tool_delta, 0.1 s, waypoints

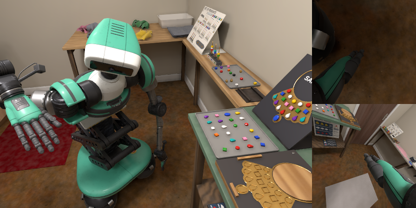R -373 413 478, 0 100 1, 73 0 -69, 30, tips 55 104 74, 27 143 97, 5 153 102, -18 145 97, -40 123 85. L 81 1247 1055, 79 61 -1, 54 -71 -45, 32, tips 56 -104 74, 26 -143 96, 4 -158 96, -17 -143 99, -40 -123 85. Base. Camera 1334, -2 55 84, 100 4 0

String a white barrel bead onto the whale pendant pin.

R500500500500499500499t500500500i500500500m500500499r500500500l500501499 L500499500500500499501t500500500i500500500m498495490r502500500 B501500500
